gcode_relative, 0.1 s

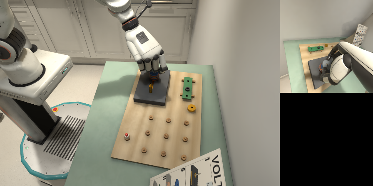R 655 143 96, 11 12 -99, 79 -62 1, 19, tips 25 38 154, 24 95 157, 9 63 96, -14 59 85, -31 57 77. Camera 829 -446 670, -25 59 -77, 94 33 -5

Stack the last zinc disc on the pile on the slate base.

G91 G1 X0.3 Y0.1 Z-5.6 A0.0 B0.0 C0.0 S15.6
